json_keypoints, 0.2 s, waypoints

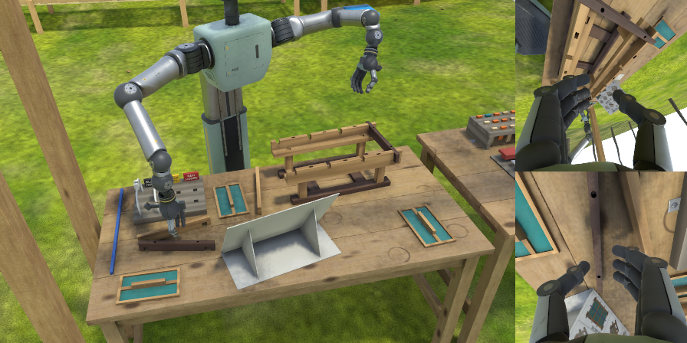R 462 -564 107, 1 4 -100, -82 57 2, 34, tips 0 -26 145, 23 25 147, 0 25 146, -23 25 146. L 450 404 379, 30 -50 -81, 95 9 30, 33, tips 0 27 145, 23 -25 146, 0 -24 146, -23 -25 147. Base. Camera 1688 -946 1251, -69 43 -59, 56 82 -6
{"right": {"points": [460.4, -569.1, 227.3, 483.6, -579.3, 107.0, 439.5, -549.0, 107.8], "thumb": [0.0, -26.3, 144.7], "index": [23.0, 24.9, 146.9], "middle": [0.0, 25.0, 146.3], "ring": [-23.0, 25.3, 146.2]}, "left": {"points": [414.0, 463.7, 476.3, 475.2, 406.3, 386.4, 424.4, 401.6, 370.6], "thumb": [0.0, 26.7, 144.5], "index": [23.0, -24.5, 146.1], "middle": [0.0, -24.5, 146.0], "ring": [-23.0, -24.9, 146.5]}, "base": [0.0, 0.0, 0.000]}

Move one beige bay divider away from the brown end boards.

{"right": {"points": [461.6, -575.4, 211.4, 483.1, -590.5, 91.4, 440.4, -558.9, 91.5], "thumb": [0.0, -26.7, 144.8], "index": [23.0, 24.8, 146.9], "middle": [0.0, 23.8, 146.2], "ring": [-23.0, 24.9, 146.1]}, "left": {"points": [413.3, 464.4, 476.1, 474.3, 406.5, 386.4, 423.3, 402.3, 370.5], "thumb": [0.0, 26.8, 144.4], "index": [23.0, -24.6, 146.1], "middle": [0.0, -24.6, 146.0], "ring": [-23.0, -24.6, 146.5]}, "base": [-0.2, -0.8, 0.001]}
